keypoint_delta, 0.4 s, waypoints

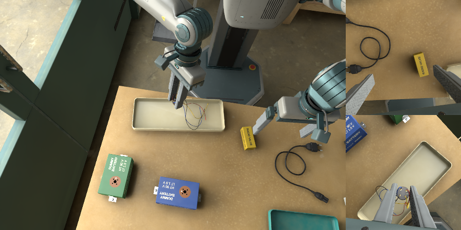R 21 648 342, -13 97 -21, -55 11 83, 27. L 326 636 238, 0 100 0, -100 0 6, 128. Camera 772, 2 91 41, 100 -2 0

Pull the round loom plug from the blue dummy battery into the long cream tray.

R409551495518513568562503530 L500500500500500500500500500
